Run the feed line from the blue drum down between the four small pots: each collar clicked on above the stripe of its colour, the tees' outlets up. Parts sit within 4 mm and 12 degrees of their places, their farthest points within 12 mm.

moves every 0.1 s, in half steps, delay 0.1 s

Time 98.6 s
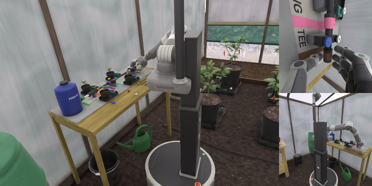C528 R466689741436562546451421538032t500478677i530537678m500533677r470537678e567586654

Rt500488499i500503500m500504500r500502500
R498500499i500497500m500498500r500496500
Ri500495500m500495500r500494500
R498500499i500494500r500494500
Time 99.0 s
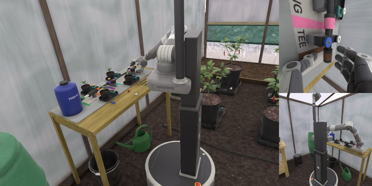C528 R466689741436562546451421538057t500461676i530543678m500541678r470543678e567586654

R499500497
R501500498
R508496497
R519484495
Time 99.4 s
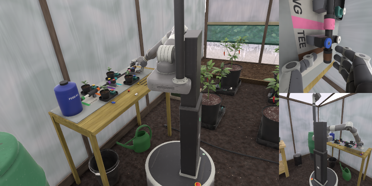C528 R466689740436562546451421538053t500461676i530538678m500537678r470537678e568587654

R536466491e503446484
R549446488
R550428484
R541410485e463378460
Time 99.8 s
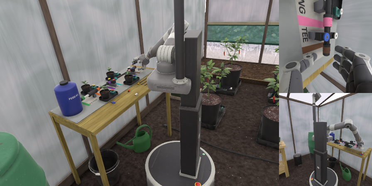C528 R473681739436561547451421537053t500461676i530537678m500537678r470537678e569576650

R531404487
R526404489
R524418490
R516440494
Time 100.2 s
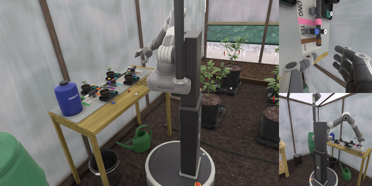C528 R482661736436561547451421537053t500461676i530537678m500537678r470537678e562552640

R508464497
R503486499
hold
hold
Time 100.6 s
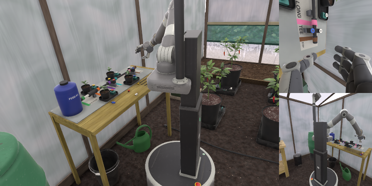C528 R484652735436562546451421538053t500461676i530537678m500537678r470537678e559544635

hold
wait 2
R502500501
hold
hold
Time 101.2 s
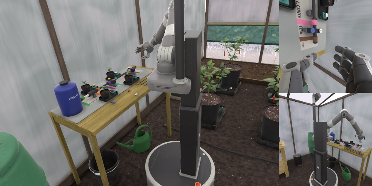C528 R484652735436562546451421538053t500461676i530537678m500537678r470537678e559544635

hold
hold
hold
hold
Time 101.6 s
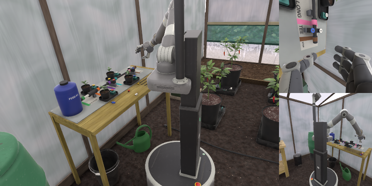C528 R484652735436562546451421538053t500461676i530537678m500537678r470537678e559544635

hold
hold
hold
hold
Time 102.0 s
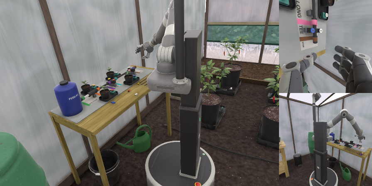C528 R484652735436562546451421538053t500461676i530537678m500537678r470537678e559544635

done
